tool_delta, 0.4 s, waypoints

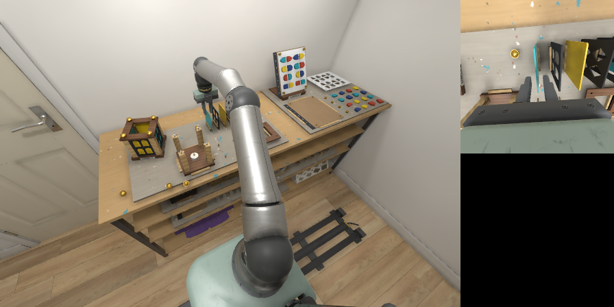R -117 537 748, 0 100 0, 89 0 45, 22. Base. Camera 675, 0 76 65, 100 0 0

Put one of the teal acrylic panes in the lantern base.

R500500511500500500500
